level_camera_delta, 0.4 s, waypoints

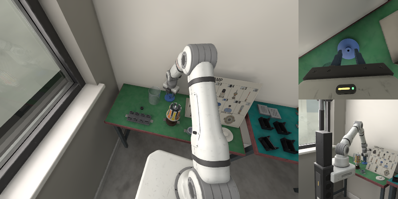R 165 754 619, 7 99 10, 78 0 -63, 39. Base. Camera 1547, 0 80 60, 100 0 0

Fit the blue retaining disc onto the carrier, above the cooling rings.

R500522500500501500500 B500500500
